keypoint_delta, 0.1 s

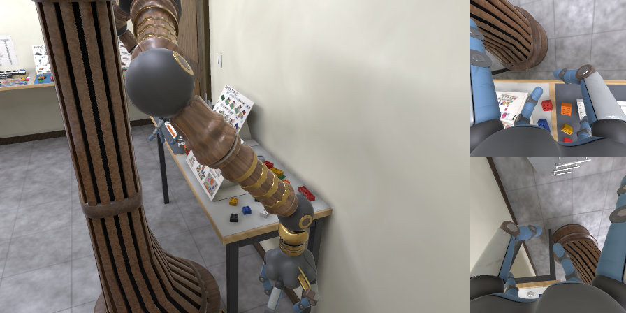R 135 745 637, 0 100 0, -85 0 52, 41, tips 0 -31 179, 146 0 157, 0 30 179, -145 0 159. L -361 774 1714, -16 94 -30, -88 0 47, 40, tips 0 30 179, 144 0 160, 0 -30 179, -144 0 159. Base. Camera 864, 0 45 89, 100 0 0

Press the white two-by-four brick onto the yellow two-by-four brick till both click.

R500500500504500497496500502t500499500i500500500m501500500r498500499 L500500500504500498496501502t500500500i503500497m500501500r499500499 B500500500
